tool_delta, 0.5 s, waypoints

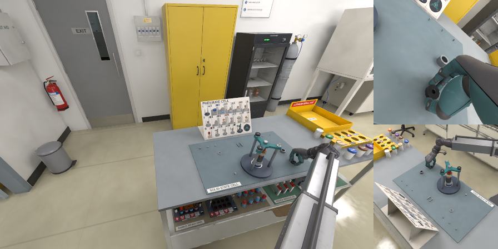R 695 734 638, 1 100 0, -9 0 100, 22, tips 16 26 122, 24 63 123, 6 63 122, -8 30 74, -17 31 65. Base. Camera 757, 0 57 82, 100 0 0

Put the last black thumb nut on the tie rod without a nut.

R520497445500500498485t501513497i498491498m500494498r500498493l500499494 B500500500
